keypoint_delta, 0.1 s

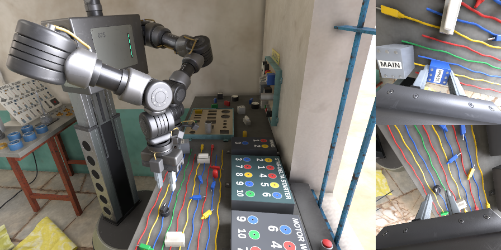R -101 450 536, 0 100 0, 93 0 -37, 32. L -87 526 800, 0 100 0, -12 0 -99, 43. Base. Camera 555, -3 43 90, 100 8 0

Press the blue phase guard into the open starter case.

R500500500 L500499500501500510499500489
